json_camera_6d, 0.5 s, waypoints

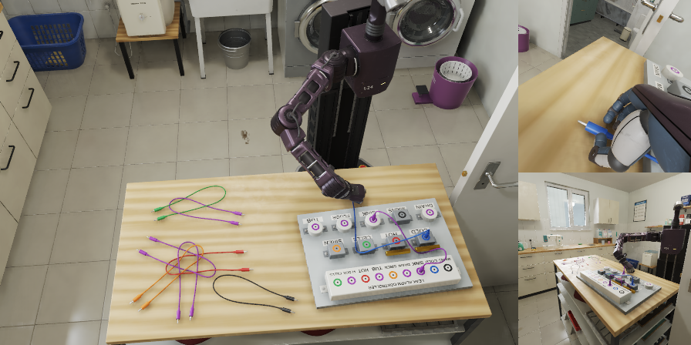R 338 82 1717, 0 33 94, 100 -7 2, 8, tips 14 25 90, 15 54 91, 5 36 62, -8 34 55, -18 33 50. Base. Camera 1427, -3 -61 -79
{"arm": {"position": [0.338, 0.082, 1.717], "rotation": [-0.076, -0.942, 0.328, 0.997, -0.073, 0.023], "gripper": 0.008, "thumb": [0.014, 0.025, 0.090], "index": [0.015, 0.054, 0.091], "middle": [0.005, 0.036, 0.062], "ring": [-0.008, 0.034, 0.055], "little": [-0.018, 0.033, 0.050]}, "base": [0.000, 0.000, 0.000]}

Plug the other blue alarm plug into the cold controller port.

{"arm": {"position": [0.338, 0.087, 1.724], "rotation": [-0.075, -0.941, 0.329, 0.997, -0.072, 0.023], "gripper": 0.009, "thumb": [0.014, 0.024, 0.091], "index": [0.015, 0.055, 0.092], "middle": [0.005, 0.036, 0.063], "ring": [-0.008, 0.034, 0.056], "little": [-0.018, 0.033, 0.049]}, "base": [0.000, 0.000, 0.000]}
